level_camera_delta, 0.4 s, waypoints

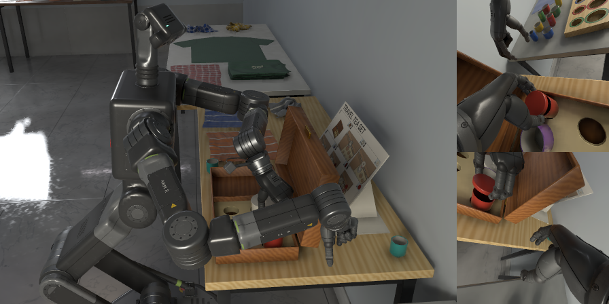R 249 743 932, 9 100 -4, 37 0 93, 67, tips 15 6 124, 24 88 125, 6 88 125, -10 41 66, -22 39 59. L 118 762 1089, -1 100 0, -74 -1 67, 50, tips 15 -13 124, 23 -78 125, 6 -77 125, -11 -43 56, -22 -42 51. Base. Camera 870, 0 45 89, 100 1 0

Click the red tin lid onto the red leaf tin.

R504501501500500500500t500501501i500500500m500499500r500500499l500500499 L500507500500500500485t502469493i499514498m500516495r500500500l501500500 B500499499
